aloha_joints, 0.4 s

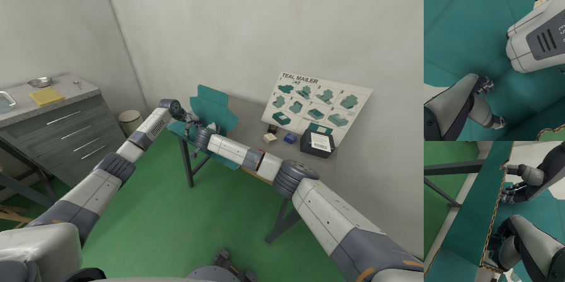R joints 63 0 -77 69 4 -78 19, 687 31 836, 43 -61 -67, 82 58 0, 0, tips 16 36 105, 19 50 108, 7 45 62, -10 42 56, -22 41 51. L joints 58 22 -39 61 56 -68 -18, 725 177 831, 0 0 -100, -80 60 0, 71, tips 15 -4 125, 21 -89 126, 4 -92 125, -12 -91 122, -28 -93 108. Torso joints 624. Base. Head 6 44. Camera 130 11 1341, 72 8 -69, 11 -99 0
[1.010, 0.384, -0.677, 1.060, 0.973, -1.184, -0.321, 0.74, 0.015, -0.004, 0.125, 0.021, -0.089, 0.126, 0.004, -0.092, 0.125, -0.012, -0.091, 0.122, -0.028, -0.093, 0.108, 1.107, -0.005, -1.340, 1.200, 0.070, -1.362, 0.328, 0.00, 0.016, 0.036, 0.105, 0.019, 0.050, 0.108, 0.007, 0.045, 0.062, -0.010, 0.042, 0.056, -0.022, 0.041, 0.051, 0.624, 0.000, 0.000, 0.000, 0.111, 0.761]

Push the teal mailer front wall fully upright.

[1.099, 0.446, -0.706, 1.179, 1.003, -1.390, -0.193, 0.66, 0.015, -0.006, 0.124, 0.021, -0.087, 0.125, 0.004, -0.088, 0.125, -0.012, -0.088, 0.122, -0.028, -0.090, 0.109, 1.101, -0.002, -1.343, 1.181, 0.076, -1.347, 0.325, 0.00, 0.020, 0.055, 0.095, 0.024, 0.034, 0.095, 0.007, 0.045, 0.062, -0.010, 0.042, 0.057, -0.021, 0.041, 0.052, 0.623, 0.000, 0.000, 0.000, 0.112, 0.760]
